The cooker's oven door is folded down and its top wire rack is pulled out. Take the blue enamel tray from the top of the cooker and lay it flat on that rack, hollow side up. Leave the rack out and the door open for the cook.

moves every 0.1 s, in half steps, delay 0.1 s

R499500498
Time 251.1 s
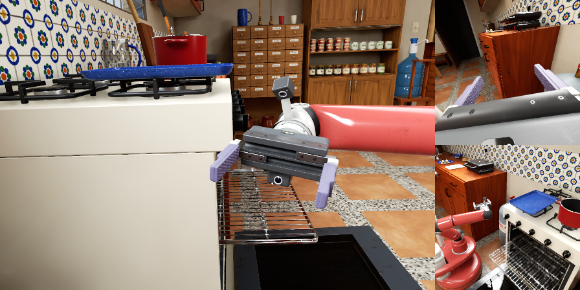C517 R510534327460507408408488539110e612537345

R499494498
R497482499e500482500
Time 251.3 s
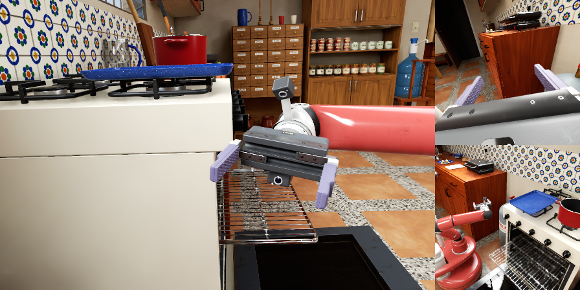C517 R510534327461507408408488539110e612537345

R497466499e500464500
R499454498e500456500
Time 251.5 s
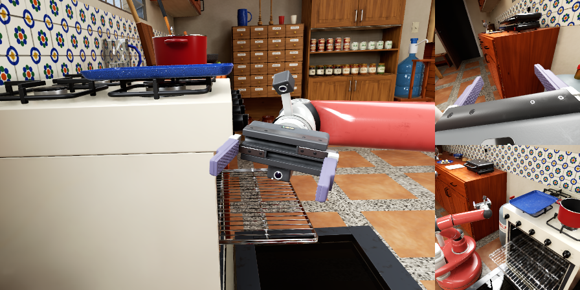C517 R510531327460507408409488539110e612536345

R500450500e499456498
R500452500e499458498
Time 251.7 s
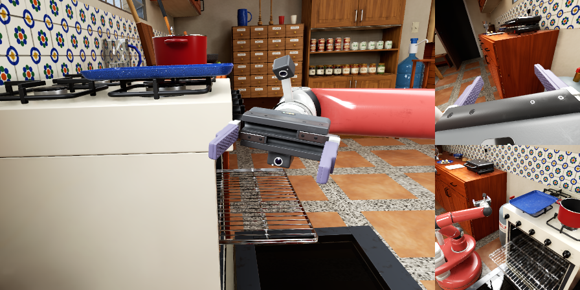C517 R510525327460507408408488539110e612531345

R499458498e500460500
R499462498e500460500
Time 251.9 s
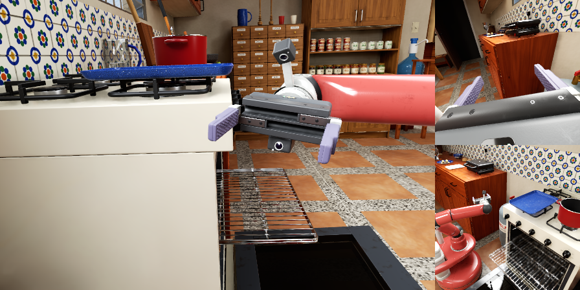C517 R510520327460507408409488539110e612526345

R497466499e501460502
R497476499e501466504
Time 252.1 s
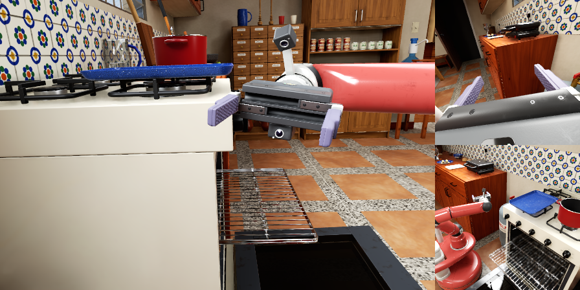C517 R510516327460507408409488539110e612522345

hold
hold
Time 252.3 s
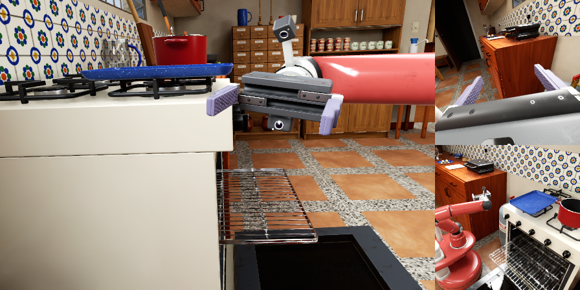C517 R510514327461507408408488539110e612518345

hold
hold
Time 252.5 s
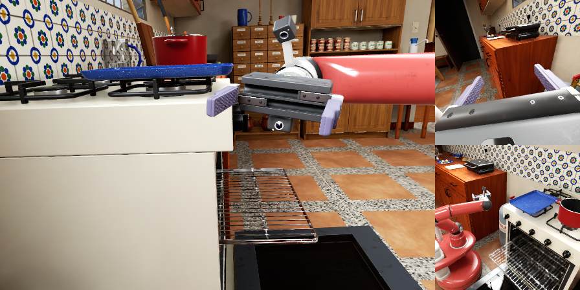C517 R510514327461507408408488539110e612517345

hold
R484494520514520493494
R465486546530542483484
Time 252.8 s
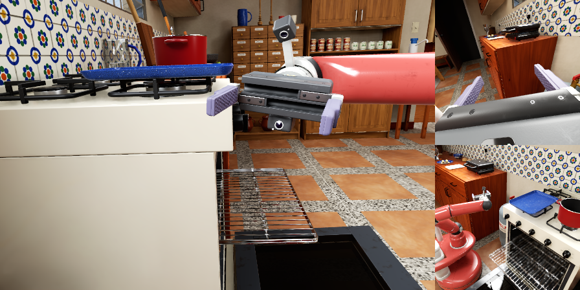C517 R510514327461507408408488539110e612517345

R452476568537554479500
R443470585541562477488
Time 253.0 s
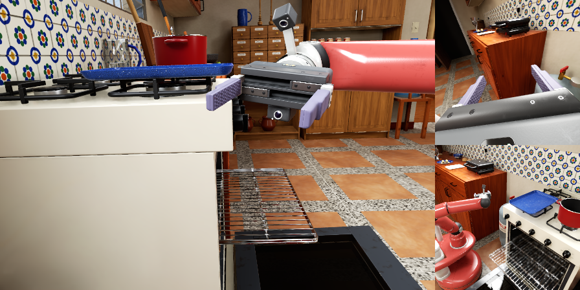C517 R508513330452515414413489547098e612513338

R440466595543566477500
R441464599541568477488
